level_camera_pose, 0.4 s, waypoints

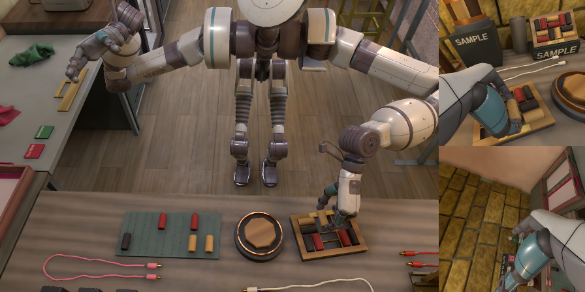R -369 526 724, 28 -15 -95, -89 32 -32, 119, tips 21 -14 152, 30 130 154, 6 130 155. L 283 907 430, -34 94 -6, -15 1 99, 29, tips 21 -24 153, 22 -91 155, 9 -56 79. Base. Camera 981, -3 78 62, 100 4 0
R408631431528485405411532468119t500500500i500500500m500500500 L571727358466594494485501599029t500500500i500500500m500500500 B500500500

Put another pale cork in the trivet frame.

R408632431 L571729357466594494484501599014t500490499i501509499
